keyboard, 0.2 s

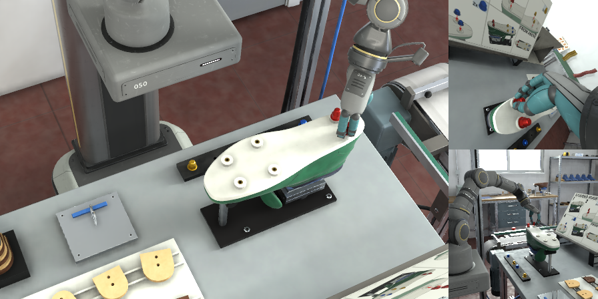R 266 1016 782, 1 100 0, -47 0 -88, 7, tips 13 28 104, 19 45 105, 6 50 106. Base. Camera 1223, 4 81 58, 100 -5 0

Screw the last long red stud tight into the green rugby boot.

> s1 e18 x7 index 1 1 0
